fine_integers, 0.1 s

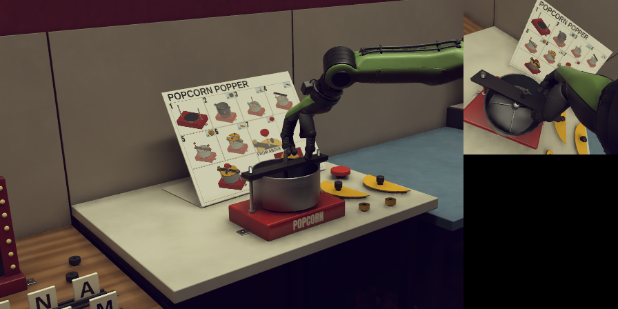R 554 -500 150, 6 5 -100, 41 -91 -2, 44, tips 15 17 124, 23 77 126, 6 77 125, -10 40 66. Base. Camera 847 756 528, -11 -95 -28, -99 13 -5
55366,-49993,14965,-30370,-6436,-1097,4428,1516,1732,12439,2343,7669,12576,622,7653,12507,-990,4035,6579,0,0,0

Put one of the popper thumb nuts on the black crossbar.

55384,-49938,17256,-30516,-5781,-1117,4410,1514,1696,12441,2342,7701,12572,619,7659,12503,-992,4015,6558,-6,0,-3
